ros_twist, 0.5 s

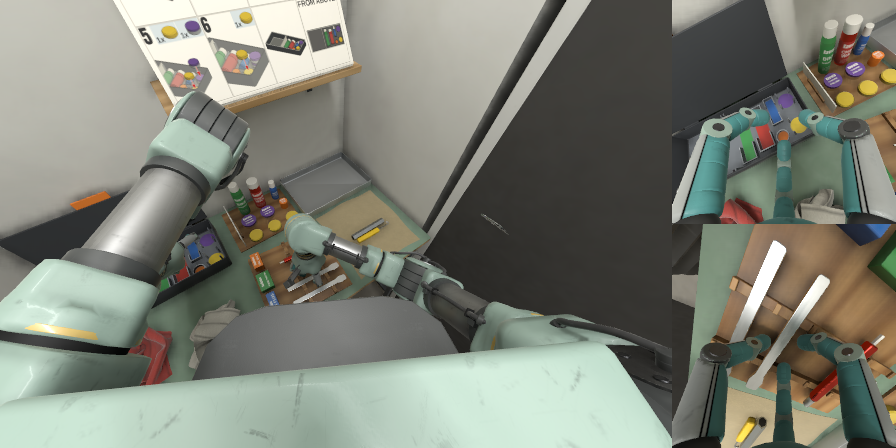R 397 45 836, 0 0 -100, 91 42 0, 36, tips 0 -26 147, 22 13 146, -22 12 146. L 430 370 1014, 74 20 -65, 42 -89 20, 39, tips 0 28 147, 24 -14 146, -24 -14 146. Base. Head -5 55. Camera 98 -5 1532, 57 -5 -82, -9 -100 0

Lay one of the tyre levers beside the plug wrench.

right_twist: {linear: {x: 0.001, y: 0.000, z: -0.011}, angular: {x: 0.00, y: 0.00, z: 0.00}}
right_gripper: {position: 0.032}
right_thumb: {thumb_x: 0.000, thumb_y: 0.007, thumb_z: 0.000}
right_index: {index_x: -0.007, index_y: -0.005, index_z: -0.001}
right_middle: {middle_x: 0.007, middle_y: -0.002, middle_z: 0.000}
left_twist: {linear: {x: 0.000, y: 0.000, z: 0.000}, angular: {x: 0.00, y: 0.00, z: 0.00}}
left_gripper: {position: 0.039}
left_thumb: {thumb_x: 0.000, thumb_y: 0.000, thumb_z: 0.000}
left_index: {index_x: 0.000, index_y: 0.000, index_z: 0.000}
left_middle: {middle_x: 0.000, middle_y: 0.000, middle_z: 0.000}
cmd_vel: {linear: {x: 0.000, y: 0.000}, angular: {z: 0.000}}
head: {pan: 0.00, tilt: 0.00}
